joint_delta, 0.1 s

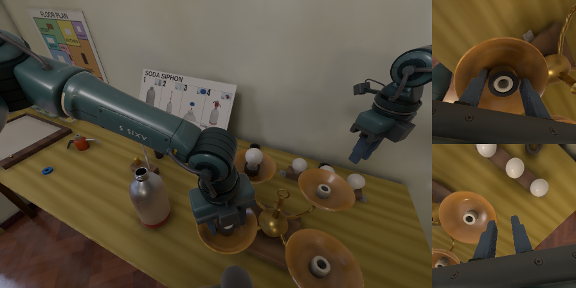R joints 119 53 -120 95 -73 82 8, 483 -307 215, 1 1 -100, 47 -88 0, 24. L joints 107 19 -110 121 -87 63 -59, 328 2 135, 5 -13 -99, 35 -93 14, 53. Torso joints 350. Base. Camera 114 7 529, 77 7 -63, 9 -100 0

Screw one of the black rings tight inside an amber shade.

R499500500500499499500500 L504491496491513503787500 T501
